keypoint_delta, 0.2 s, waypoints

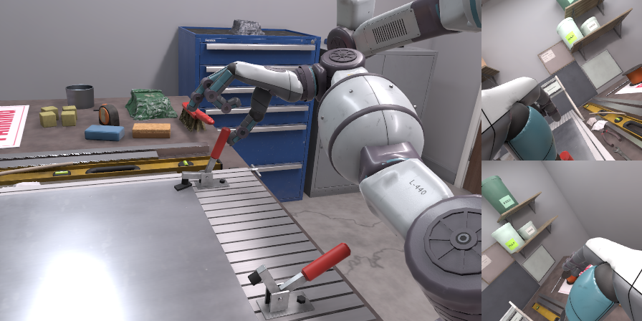R 48 -218 944, -70 39 -59, -65 -1 76, 119, tips 21 -14 152, 30 130 154, 6 130 155. L -40 220 754, -65 75 -9, 74 66 10, 53, tips 21 -6 153, 21 -105 155, 9 -55 93. Camera 354, 2 37 93, 100 -5 0

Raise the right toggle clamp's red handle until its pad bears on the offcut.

R500500500 L520500507494496498503503500t499492501i500492500m500500500
